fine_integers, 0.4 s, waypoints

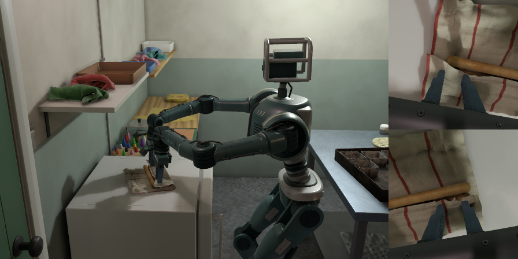R 608 -87 43, 11 3 -99, 34 -94 1, 30. L 550 77 41, 10 4 -99, 33 -94 0, 30. Base. Camera 320 1575 773, 5 -95 -32, -100 -5 0
60785,-8744,4276,-30747,-5424,-1825,2953,54974,7747,4132,-30734,-5273,-1644,2973,0,0,0

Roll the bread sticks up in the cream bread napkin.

60783,-8728,3877,-30744,-5427,-1831,2953,54973,7752,3728,-30733,-5270,-1647,2973,1,-1,-3
